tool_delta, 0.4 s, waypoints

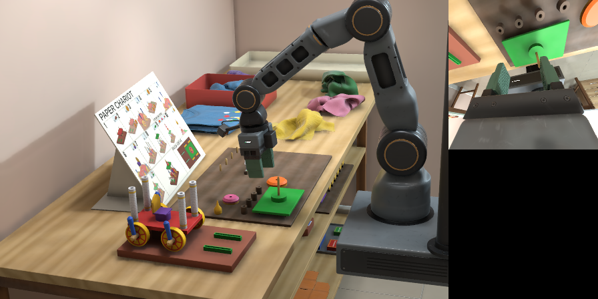R 57 694 1726, 12 99 -3, 43 -3 90, 57. Base. Camera 815, -2 35 94, 100 5 0

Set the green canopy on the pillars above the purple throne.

R469531527501495489500 B500500500
